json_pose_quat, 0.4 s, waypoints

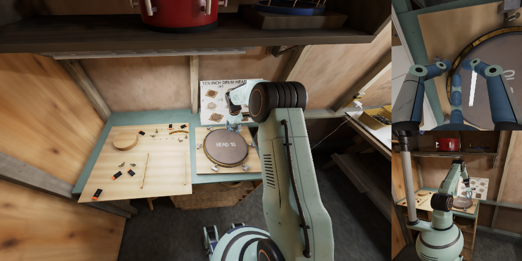R 577 -101 62, -4 -24 -97, -76 64 -13, 22, tips 0 -19 146, 17 9 146, -16 9 146. Base. Head -5 50. Camera 49 203 708, 64 -6 -77, -9 -100 0
{"arm": {"position": [0.577, -0.101, 0.062], "rotation": [0.070, 0.411, -0.903, 0.102], "gripper": 0.022, "thumb": [0.000, -0.019, 0.146], "index": [0.017, 0.009, 0.146], "middle": [-0.016, 0.009, 0.146]}, "base": [0.000, 0.000, 0.000], "head": [-0.088, 0.872]}

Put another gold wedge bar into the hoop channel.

{"arm": {"position": [0.577, -0.101, 0.084], "rotation": [0.071, 0.411, -0.903, 0.102], "gripper": 0.025, "index": [0.017, 0.010, 0.146], "middle": [-0.018, 0.011, 0.147]}, "head": [-0.086, 0.872]}
